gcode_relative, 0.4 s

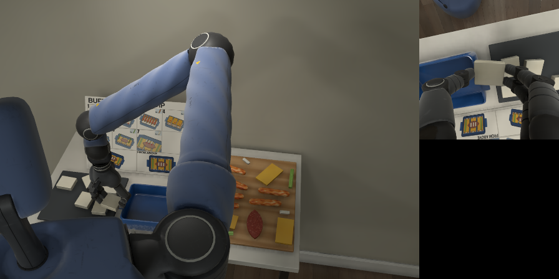R 689 -84 104, 1 0 -100, 64 77 1, 59, tips 0 -41 177, 15 40 178, -15 40 178. Camera -334 -163 1332, 69 -19 -70, -28 -96 -2

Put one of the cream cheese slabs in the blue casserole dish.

G91 G1 X-39.2 Y-88.8 Z-4.4 A0.1 B0.0 C9.9 S43.7
